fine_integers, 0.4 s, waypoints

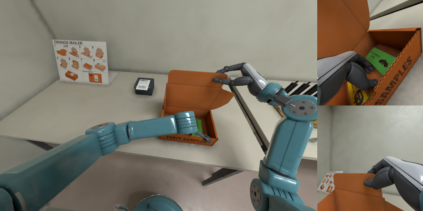R 544 -182 283, 33 85 -41, 82 -5 57, 1, tips 16 39 125, 22 57 127, 4 52 125. L 475 -110 17, 0 -1 -100, -96 30 0, 27, tips 14 -26 124, 21 -67 124, 4 -69 125. Base. Head 5 47. Camera 179 7 502, 68 6 -73, 9 -100 0
54403,-18165,28335,-14375,-19551,-15154,56,1590,3906,12506,2184,5699,12672,420,5226,12475,47536,-10956,1678,18593,-25226,37,2708,1378,-2558,12355,2071,-6671,12445,407,-6860,12451,0,0,0,856,8193

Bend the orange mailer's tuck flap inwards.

52844,-18010,26549,-11866,-22142,-19295,36,1595,5530,11835,2053,4351,12060,419,4652,12332,47623,-10747,609,18698,-25241,17,2824,1482,-2565,12461,2071,-6777,12467,407,-6928,12467,1,1,0,852,8194
